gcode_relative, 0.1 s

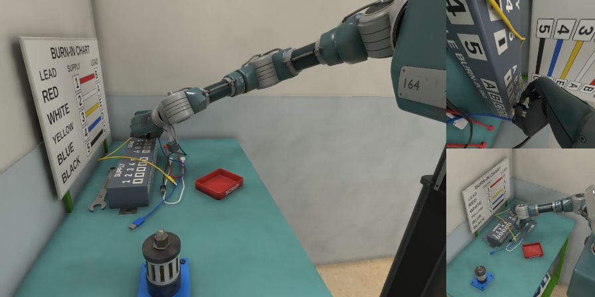R 617 -456 895, -1 -80 -60, 100 0 -3, 2, tips 20 34 107, 19 56 108, 7 46 62, -10 43 56, -22 42 51. Base. Camera 516 367 1194, -17 -91 -39, -98 17 4

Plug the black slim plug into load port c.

G91 G1 X-0.1 Y-0.8 Z0.0 A0.0 B0.0 C0.0 S0.4
